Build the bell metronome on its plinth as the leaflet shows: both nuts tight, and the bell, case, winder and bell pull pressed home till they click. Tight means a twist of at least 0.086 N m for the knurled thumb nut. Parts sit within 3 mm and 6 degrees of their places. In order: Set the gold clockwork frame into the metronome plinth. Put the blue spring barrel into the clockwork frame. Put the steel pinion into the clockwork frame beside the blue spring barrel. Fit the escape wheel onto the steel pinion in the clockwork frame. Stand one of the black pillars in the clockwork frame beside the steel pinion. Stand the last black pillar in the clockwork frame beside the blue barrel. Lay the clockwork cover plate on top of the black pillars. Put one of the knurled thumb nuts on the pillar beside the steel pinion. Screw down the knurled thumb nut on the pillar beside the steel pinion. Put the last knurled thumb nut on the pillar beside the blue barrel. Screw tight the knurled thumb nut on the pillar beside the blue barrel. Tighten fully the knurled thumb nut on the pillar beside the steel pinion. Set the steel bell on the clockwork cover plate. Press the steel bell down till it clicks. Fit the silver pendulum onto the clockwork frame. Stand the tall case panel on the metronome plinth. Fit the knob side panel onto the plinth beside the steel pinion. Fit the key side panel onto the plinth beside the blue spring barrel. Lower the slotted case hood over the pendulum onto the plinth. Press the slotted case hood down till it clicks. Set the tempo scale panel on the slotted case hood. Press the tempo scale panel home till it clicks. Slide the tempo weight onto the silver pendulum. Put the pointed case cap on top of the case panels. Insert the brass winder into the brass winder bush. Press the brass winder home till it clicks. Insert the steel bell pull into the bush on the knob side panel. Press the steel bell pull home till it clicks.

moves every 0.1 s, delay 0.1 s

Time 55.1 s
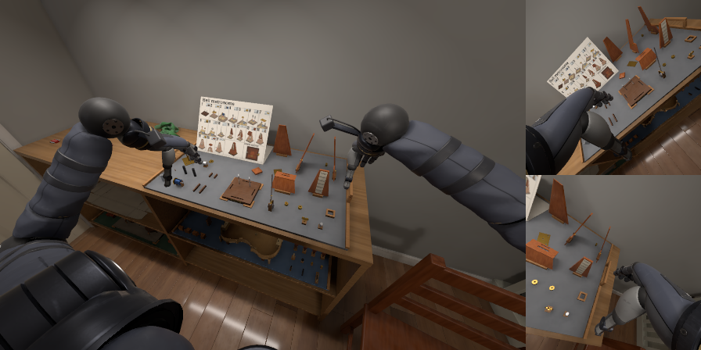C540 R566580356500600500547500588096t515488623i521606624m504606625r487607622l472604602e606553275 L445579356500600500453500412096t515512623i521394624m504394625r487393622l472396602e388584296 E528540

hold
B500500502
B500500508
B500500517
B500500525
L498500500 B500500533
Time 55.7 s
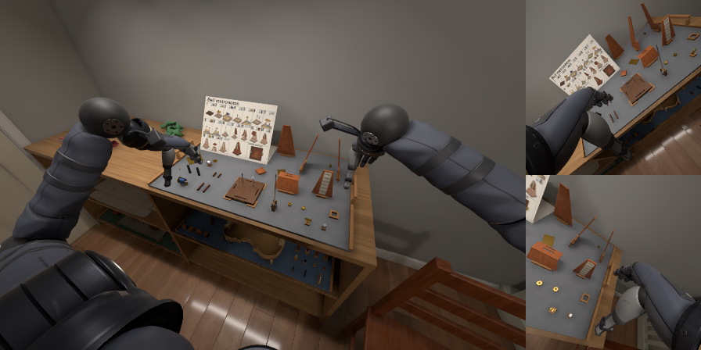C540 R566580356500600500547500588096t515488623i521606624m504606625r487607622l472604602e606553274 L445579356500600500453500412096t515512623i521394624m504394625r487393622l472396602e389584297 E528540

B500500540
R499500500 L499500499 B500500548
B500500554
R498499500 B500500560
B500500566
